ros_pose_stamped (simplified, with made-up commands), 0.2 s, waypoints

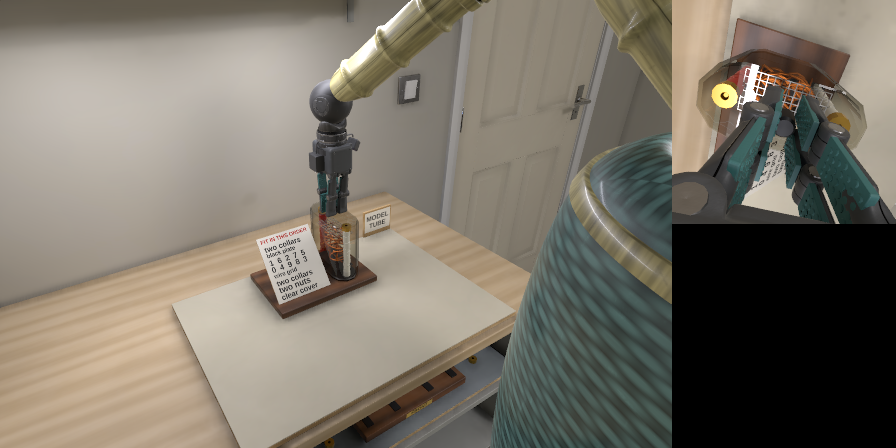R 743 102 198, 0 0 -100, -98 -21 0, 14. Base. Camera -105 398 648, 82 -29 -49, -34 -94 -2
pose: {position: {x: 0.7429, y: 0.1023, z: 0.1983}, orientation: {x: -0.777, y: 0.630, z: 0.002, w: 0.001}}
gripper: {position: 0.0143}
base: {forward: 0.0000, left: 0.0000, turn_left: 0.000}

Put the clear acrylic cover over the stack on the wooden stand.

pose: {position: {x: 0.7428, y: 0.1023, z: 0.1986}, orientation: {x: -0.778, y: 0.628, z: 0.002, w: 0.001}}
gripper: {position: 0.0092}
